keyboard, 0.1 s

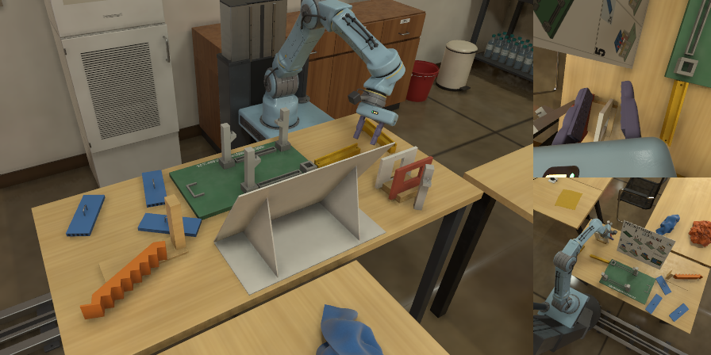R 268 611 1016, -32 84 -43, -81 -1 58, 38. Base. Camera 809, 1 60 80, 100 -2 0

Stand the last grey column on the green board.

> d23 f3 s5 q3
